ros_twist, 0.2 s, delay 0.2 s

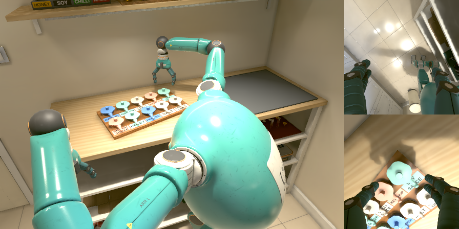R 428 -536 968, 1 2 -100, -99 -11 -1, 97, tips 0 -58 146, 12 57 147, -12 56 147. L 323 359 1056, 1 0 -100, 0 -100 0, 126, tips 0 75 145, 12 -74 147, -12 -74 147. Base. Camera -83 639 1578, 31 -77 -56, -94 -35 -4

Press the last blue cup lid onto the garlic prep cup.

right_twist: {linear: {x: -0.106, y: 0.028, z: 0.114}, angular: {x: 0.00, y: 0.00, z: 0.00}}
right_gripper: {position: 0.098}
right_thumb: {thumb_x: 0.000, thumb_y: 0.000, thumb_z: 0.000}
right_index: {index_x: 0.000, index_y: 0.000, index_z: 0.000}
right_middle: {middle_x: 0.000, middle_y: 0.000, middle_z: 0.000}
left_twist: {linear: {x: 0.000, y: 0.000, z: 0.000}, angular: {x: 0.00, y: 0.00, z: 0.00}}
left_gripper: {position: 0.126}
left_thumb: {thumb_x: 0.000, thumb_y: 0.000, thumb_z: 0.000}
left_index: {index_x: 0.000, index_y: 0.000, index_z: 0.000}
left_middle: {middle_x: 0.000, middle_y: 0.000, middle_z: 0.000}
cmd_vel: {linear: {x: 0.000, y: 0.000}, angular: {z: 0.00}}
